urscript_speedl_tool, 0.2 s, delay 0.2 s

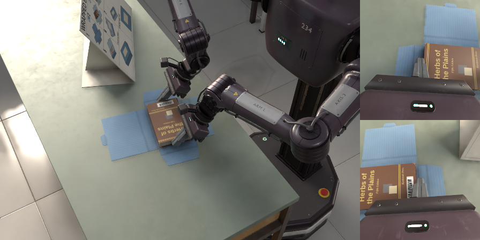R -87 1190 1025, -59 79 -17, -28 -1 96, 0. L -34 1190 845, -59 79 -19, -29 1 96, 0. Base. Camera 1213, -2 79 62, 100 2 0

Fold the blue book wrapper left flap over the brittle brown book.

speedl(in_tool([0.025, 0.150, -0.002, 0.00, 0.00, 0.00]), a=5) # right
rq_move(255) # right
speedl(in_tool([0.030, -0.150, 0.000, 0.00, 0.00, 0.00]), a=5) # left
rq_move(254) # left
set_base([0.000, 0.000, 0.00])
